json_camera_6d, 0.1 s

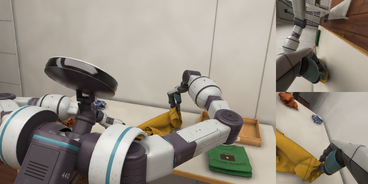R 237 99 1574, 9 92 38, -61 -25 75, 0, tips 21 46 154, 30 66 155, 6 63 156. L -90 228 1388, 31 48 82, -93 -4 38, 0, tips 21 -44 154, 29 -64 155, 5 -63 154. Base. Camera 1487, 3 -95 -30
{"right": {"position": [0.237, 0.099, 1.574], "rotation": [-0.787, 0.301, -0.539, -0.610, -0.249, 0.752], "gripper": 0.000, "thumb": [0.021, 0.046, 0.154], "index": [0.030, 0.066, 0.155], "middle": [0.006, 0.063, 0.156]}, "left": {"position": [-0.090, 0.228, 1.388], "rotation": [-0.213, 0.875, -0.434, -0.925, -0.038, 0.378], "gripper": 0.000, "thumb": [0.021, -0.044, 0.154], "index": [0.029, -0.064, 0.155], "middle": [0.005, -0.063, 0.154]}, "base": [0.000, 0.000, 0.000]}

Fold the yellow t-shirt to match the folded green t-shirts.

{"right": {"position": [0.240, 0.101, 1.578], "rotation": [-0.787, 0.304, -0.537, -0.609, -0.249, 0.753], "gripper": 0.000, "thumb": [0.023, 0.068, 0.147], "index": [0.029, 0.053, 0.149], "middle": [0.006, 0.054, 0.151]}, "left": {"position": [-0.091, 0.228, 1.387], "rotation": [-0.214, 0.874, -0.436, -0.926, -0.039, 0.377], "gripper": 0.000, "thumb": [0.023, -0.067, 0.146], "index": [0.029, -0.047, 0.149], "middle": [0.006, -0.057, 0.152]}, "base": [0.000, 0.000, 0.000]}
